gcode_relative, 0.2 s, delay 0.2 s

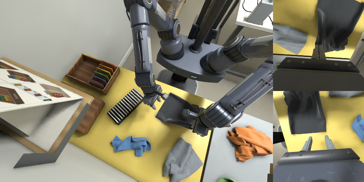R 491 -95 108, 5 36 -93, 99 -14 -1, 44. L 526 123 124, 1 -1 -100, -100 0 -1, 2. Base. Camera 740 -70 801, -36 -21 -91, -43 90 -4

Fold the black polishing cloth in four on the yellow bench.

T1 G91 G1 X-1.4 Y1.4 Z3.3 A5.2 B-0.4 C0.7 S43.9
T2 G91 G1 X-5.7 Y-6.6 Z23.3 A-2.6 B0.3 C0.0 S3.3
